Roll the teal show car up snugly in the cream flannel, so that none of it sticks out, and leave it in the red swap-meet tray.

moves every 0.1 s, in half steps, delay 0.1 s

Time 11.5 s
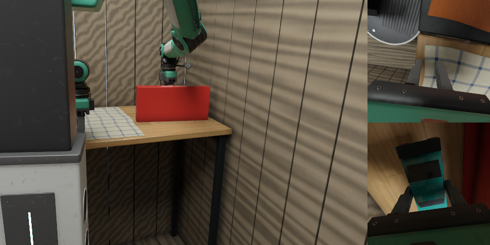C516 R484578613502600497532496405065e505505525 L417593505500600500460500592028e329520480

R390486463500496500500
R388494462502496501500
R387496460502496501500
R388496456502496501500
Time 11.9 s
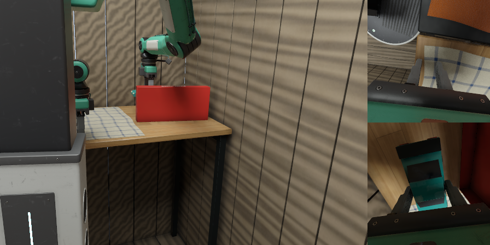C516 R460574606501600498534497406065e499510523 L417593505500600500460500592028e329519480

R391498453502494501500
R401504441502494501500
R415508431502496501500
R427512420501496503500
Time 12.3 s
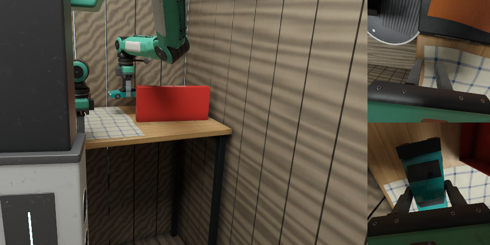C516 R435575593501600499538499408065e489517518 L417593505500600500460500592028e329520480

R436516412
R441518410502498501500
R444524413
R460538427
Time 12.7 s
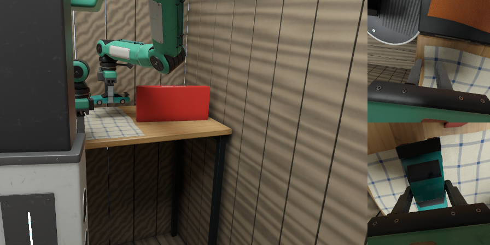C516 R421579575500600501540501408065e487525508 L417593505500600500460500592028e329520480

R477554440
R496554461
R505546478
R505532491
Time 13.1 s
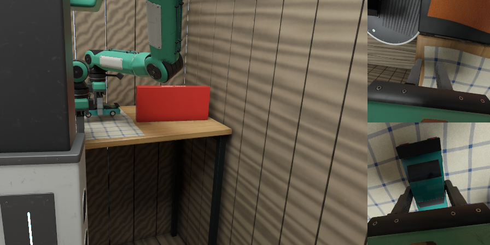C516 R416589564500600501540501408065e487528503 L417593505500600500460500592028e329519480

R501522496500500500519
R501510498
hold
hold
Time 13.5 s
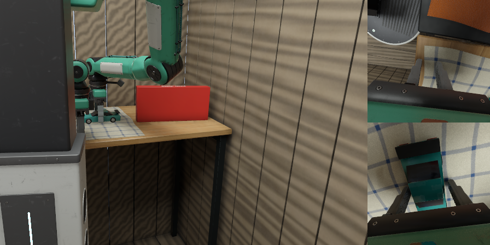C516 R417595563500600500540500408085e486529502 L417593505500600500460500592028e329519480

hold
hold
R501490498
R501480498
R501466498500502500500
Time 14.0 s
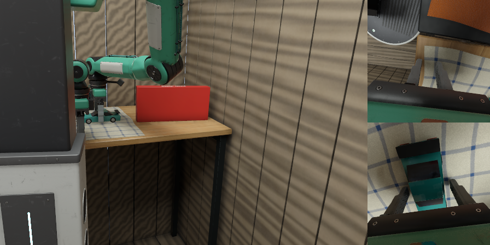C516 R417593563500600501540500408084e487529502 L417593505500600500460500592028e329519480

R501452498499510496496
R502436501495524490500
R509426505492538485488
R524430516490552478500
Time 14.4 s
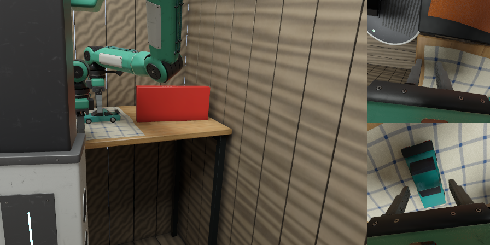C516 R418582564505600498528496404071e486528503 L417593505500600500460500592028e329519480

R540442527488562473488
R553458538486572470500
R560470542485578468487
R562476543486582466500
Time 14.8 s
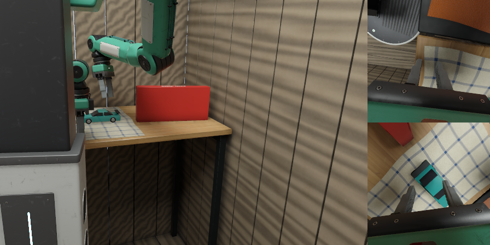C516 R427571571520596482477487404046e479523510 L417593505500600500460500592028e329519480

R563476541486582466497e488434570
R567478534485580468500e515420578
R569482528488576471500e521428565
R562492511490566474500e520448544
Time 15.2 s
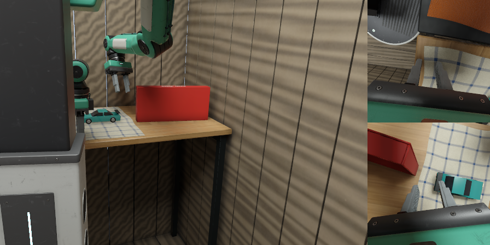C516 R441567580524587457424489436040e477510523 L417593505500600500460500592028e329519480

R553496498491556476500e522464530
R536498493495538484500e517476518
R519500492497524491500e507486511
R509498492497512495500
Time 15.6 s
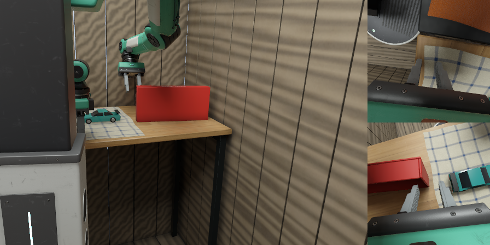C516 R451567580518581444405499468040e483503530 L417593505500600500460500592028e329519480

hold
hold
hold
R504510489
R506524481500500500496
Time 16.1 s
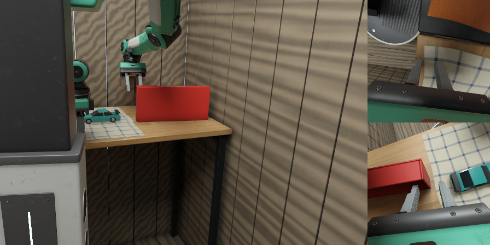C516 R451567580517580443404500471040e484503530 L417593505500600500460500592028e329520480

R510534474
R512538470502500501494
R512536470
R509528478
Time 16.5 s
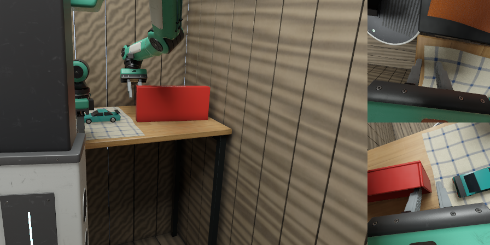C516 R453574575517580443404501472030e486507526 L417593505500600500460500592028e329520480

R504514487
hold
hold
R501496498500500500470
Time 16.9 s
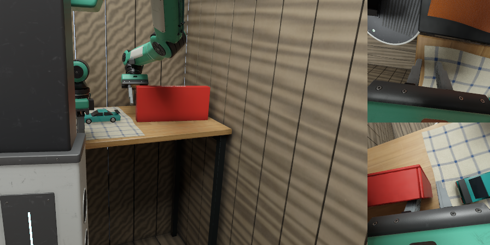C516 R455578572517580443404500472030e488510524 L417593505500600500460500592028e329520480

hold
hold
hold
hold
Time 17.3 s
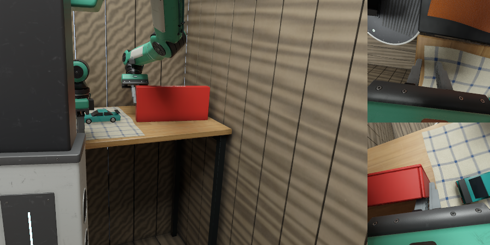C516 R455578573517580443404500471004e488510524 L417593505500600500460500592028e329520480

hold
R500498494506500502500
R502496488511500504500
R505496485517500505500
R505496485519500506500
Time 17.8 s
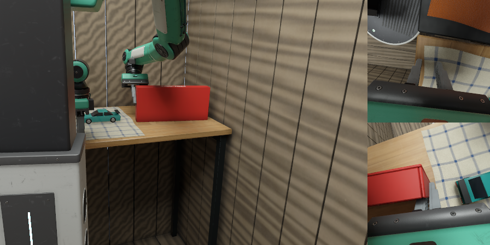C516 R455578572516583446404500471004e492512522 L417593505500600500460500592028e329520480

R503496484520500504500
R504498482522500505500
R506498481525500508500 L498498499
R509498480527498508500
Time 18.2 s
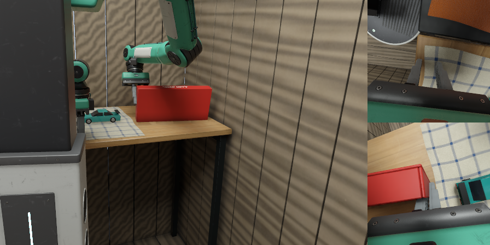C516 R456578569512591460404500471004e503517515 L417593505500600500460500592028e329520480

R509500478529496509500
R509502478529496509500
R509502478530496510500e558506457
R512504476532496510500
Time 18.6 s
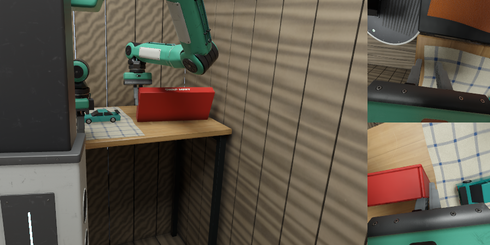C516 R458578564506598480405500469004e516521505 L417593505500600500460500592028e329519480

R512506476532494510500
R512508476532494510500
R513510479532494510500
R513512479534494513500
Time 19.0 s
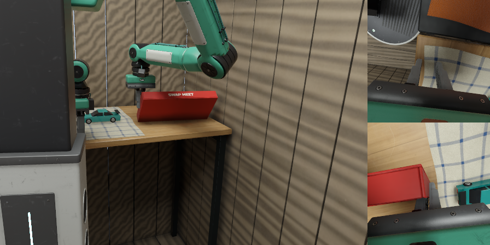C516 R460579560498600505406500465004e529522494 L417593505500600500460500592028e329519480

R513514479534494513500
R512514481532494512500
R512516483530496512500
R511516485532496512500
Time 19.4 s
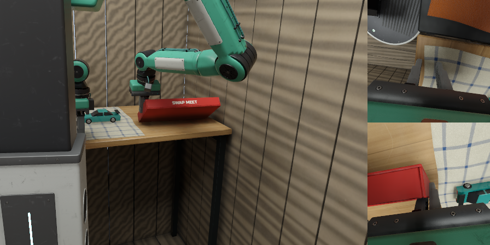C516 R463582555486594532408500460004e543521477 L417593505500600500460500592028e329519480

R511518485530496512500
R509518486528498511500
R506516487526500510500
R504516487524500510500
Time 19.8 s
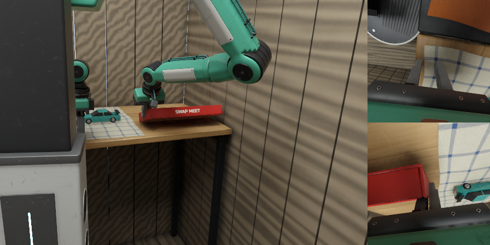C516 R465586553477583550409500458004e547520467 L417593505500600500460500592028e329519480

R504516489522500509500
R503516490522500509500
R502516492520500509500
R501514492517500507500
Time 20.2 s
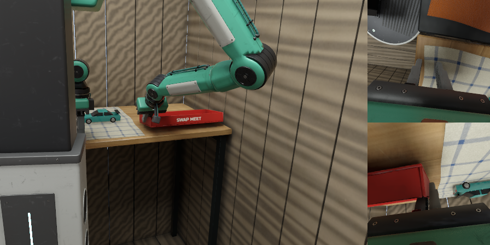C516 R466589551470570564409500458004e546523455 L417593505500600500460500592028e329519480

R500510494513500506500
R500510494511500504500
R499506496
hold
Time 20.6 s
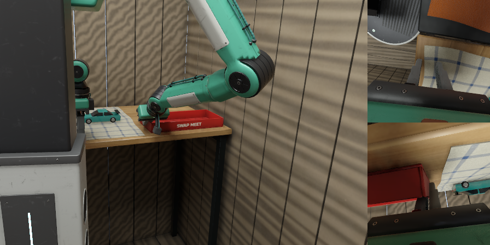C516 R466592550466561572410500457004e542526445 L417593505500600500460500592028e329519480

R499506497502502501500
hold
hold
R499506497502500501525
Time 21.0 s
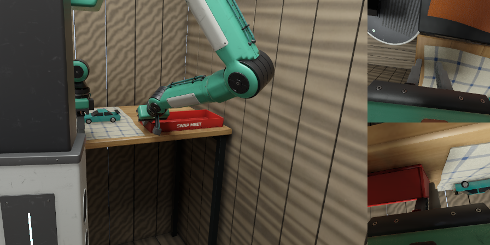C516 R466591550466560572410500457004e542526445 L417593505500600500460500592028e329519480

hold
hold
hold
R499496496
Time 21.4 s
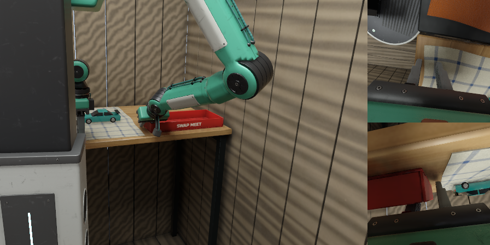C516 R466593550466560572410500457029e542526445 L417593505500600500460500592028e329519480

R499492496
R501486496501500498500
R501474496498492493500
R502464494495482488500
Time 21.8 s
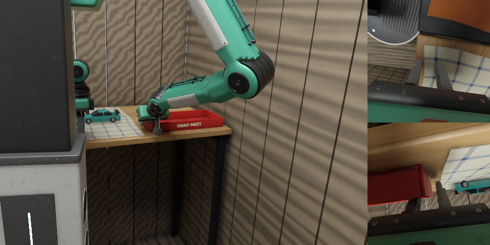C516 R467590550465561571411502455029e544524446 L417593505500600500460500592028e329519480

R501454490492468479500
R499450483489456469500
R493458468485444462500
R485476453482436457500
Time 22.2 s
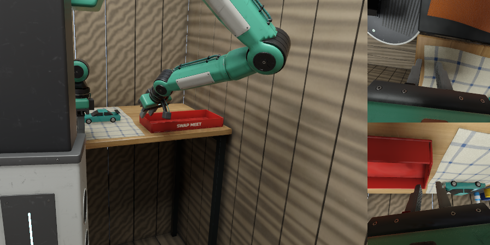C516 R467582547461571558425513435029e557512461 L417593505500600500460500592028e329519480

R480490443482430452500
R475502440480428452500
R475510440480426452500
R478518445480428452500
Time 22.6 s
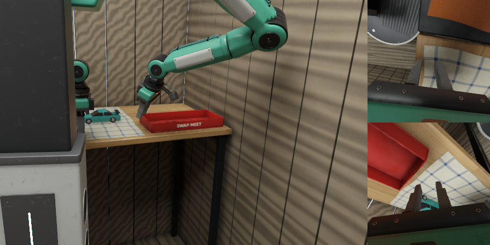C516 R462581534470592524481519404029e559498488 L417593505500600500460500592028e329519480

R482530450480434456500
R488538458482440458500
R495536471486450466500
R500532481490462474500
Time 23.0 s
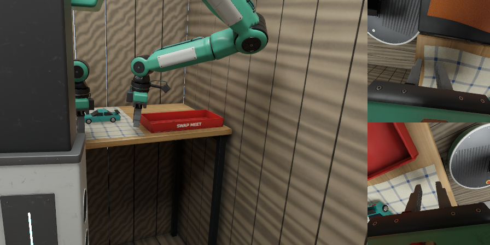C516 R460589525493600504529506405029e548503499 L417593505500600500460500592028e329519480

R502522488495478484500
R500512494498488493500
R499506496499496497500
hold
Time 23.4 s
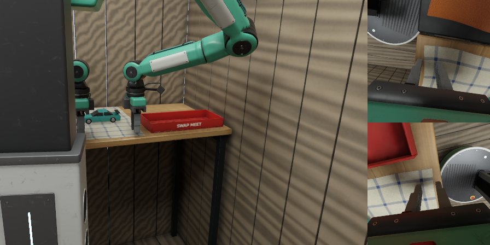C516 R461592524500600501540501409029e544504502 L417593505500600500460500592028e329519480

hold
hold
Re501508492
Re501524471
Re497538455
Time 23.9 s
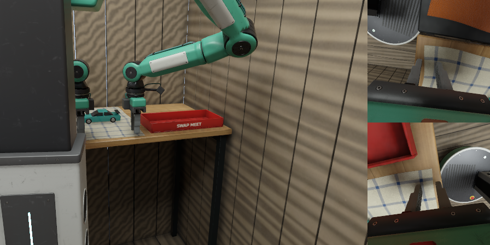C516 R460593524500600500540500408029e544507499 L417593505500600500460500592028e329519480

R499498496e495542450
Re492542447
Re488542446
Re483542446
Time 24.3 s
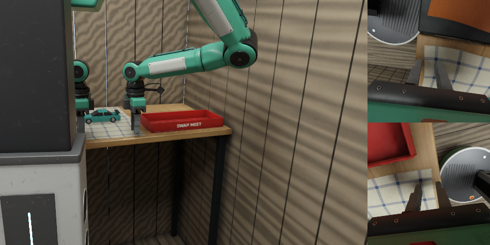C516 R460593524500600500540500408029e544513490 L417593505500600500460500592028e329519480

R499500497e482542446
Re479538447
R499498497500500500500
R499498497e493510489
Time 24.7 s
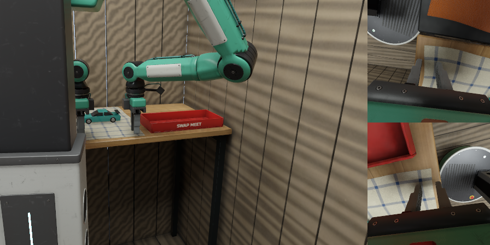C516 R460593524500600500540500408029e540522478 L417593505500600500460500592028e329519480

hold
hold
hold
R499500496 L499500497
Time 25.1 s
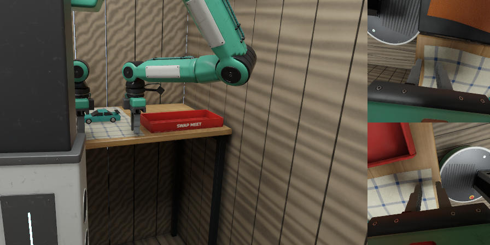C516 R460593524500600500540500408029e539523477 L417593505500600500460500592028e329519480

R499504496 L499504497
R499510496 L497508495
R499512497 L497512495
R497512497 L497512497
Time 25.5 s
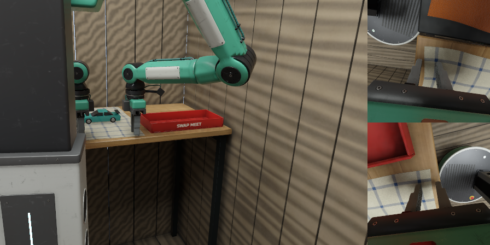C516 R460595524500600500540500408029e539524477 L417595505500600500460500592028e329520480

R497512495 L499510497
R499510496 L499510496
R499510497 L499510497
R499514497 L498508499
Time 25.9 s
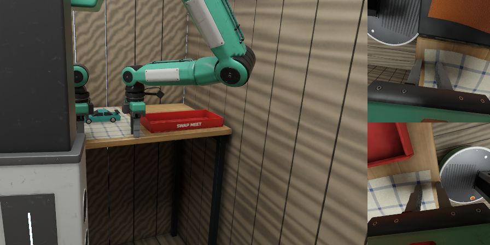C516 R460596523500600501540501408029e539524476 L417597505500600500460500592028e330521479

R499516497498500499491 L497506501500500500491
R497516503 L496506505
R496516505498500499490 L494506511500500500490
R495516509498500499500 L491506514
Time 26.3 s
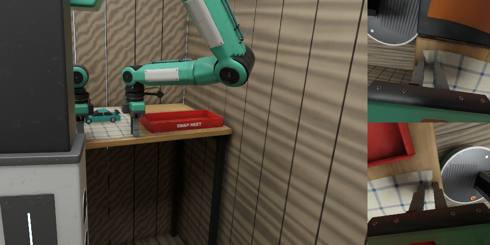C516 R460596525499600502540502408010e538524477 L416598505500600501460499592010e330521479

R496516507496500499495 L493506510498500499495
R495516509 L493506510
R495516509 L493506510
hold
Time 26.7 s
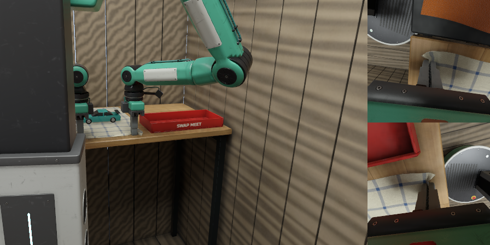C516 R459596526500600500540501408003e537525478 L415598508500600500460500592002e330520480

hold
L496506501
hold
R502514501 L496504501
R501504503 L495494503
R498488506501500498500 L494480506
